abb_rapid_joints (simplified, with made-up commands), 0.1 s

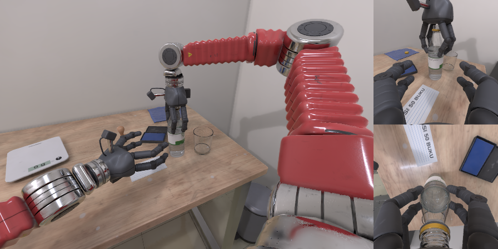R joints -16 121 27 104 -62 84 -122, 460 -418 133, 0 1 -100, 85 -53 -1, 45, tips 19 -31 146, 18 30 146, -18 29 146, -18 -31 146. L joints 83 10 -86 103 -140 16 -52, 444 -286 128, 12 -98 -13, -99 -12 0, 94, tips 18 55 146, 18 -55 147, -18 -55 147, -18 56 147. Torso joints 335. Camera 116 -70 405, 56 -67 -48, -77 -64 0
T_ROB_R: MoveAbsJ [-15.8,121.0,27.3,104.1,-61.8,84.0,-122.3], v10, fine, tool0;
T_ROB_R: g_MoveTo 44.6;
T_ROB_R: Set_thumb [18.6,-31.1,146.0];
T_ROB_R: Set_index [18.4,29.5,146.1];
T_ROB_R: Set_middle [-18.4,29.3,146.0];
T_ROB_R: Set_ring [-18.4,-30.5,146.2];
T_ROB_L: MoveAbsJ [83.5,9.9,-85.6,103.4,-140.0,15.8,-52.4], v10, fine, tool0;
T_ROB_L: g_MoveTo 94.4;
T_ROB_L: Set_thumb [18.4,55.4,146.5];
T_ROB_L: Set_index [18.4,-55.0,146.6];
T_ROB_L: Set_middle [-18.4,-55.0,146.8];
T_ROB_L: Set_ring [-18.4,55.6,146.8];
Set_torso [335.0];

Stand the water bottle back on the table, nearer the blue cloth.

T_ROB_R: MoveAbsJ [-15.2,121.1,28.6,103.1,-61.2,85.9,-122.5], v80, fine, tool0;
T_ROB_R: g_MoveTo 29.5;
T_ROB_R: Set_thumb [18.5,-20.7,143.3];
T_ROB_R: Set_index [18.4,12.6,141.6];
T_ROB_R: Set_middle [-18.4,13.2,141.5];
T_ROB_R: Set_ring [-18.4,-13.2,141.8];
T_ROB_L: MoveAbsJ [83.6,9.9,-85.5,103.5,-140.0,15.9,-52.3], v10, fine, tool0;
T_ROB_L: g_MoveTo 94.9;
T_ROB_L: Set_thumb [18.4,55.1,146.5];
T_ROB_L: Set_index [18.4,-55.4,146.6];
T_ROB_L: Set_middle [-18.4,-55.3,146.7];
T_ROB_L: Set_ring [-18.4,56.0,146.7];
Set_torso [334.1];
